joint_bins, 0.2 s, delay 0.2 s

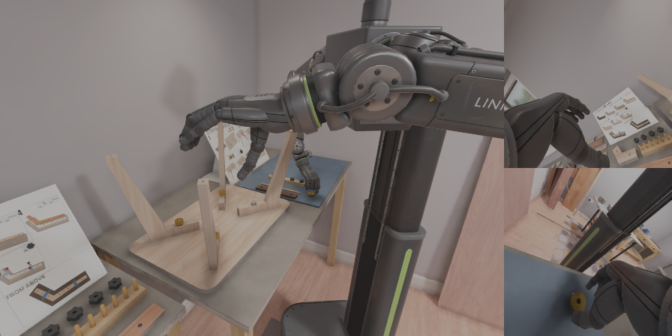R joints 35 76 -119 106 111 -20 -127, 65 -319 41, 0 0 -100, -49 87 0, 25, tips 13 13 105, 12 66 105, 5 37 62, -8 34 55, -18 33 50. L joints 110 114 -105 127 92 -29 -7, 417 384 478, 50 -15 -85, -81 26 -52, 67, tips 12 1 105, 17 -79 106, 3 -79 105, -11 -79 102, -23 -80 90. Torso joints 895. Base. Camera 394 726 605, -6 -92 -39, -100 7 -1

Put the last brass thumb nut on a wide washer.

127 127 128 127 129 128 127 81 128 128 128 128 128 128 128 128 128 128 128 128 128 128 128 128 128 128 128 128 128 128 211 128 128 128 128 128 128 128 128 128 128 128 128 128 128 128 128 128 128 128
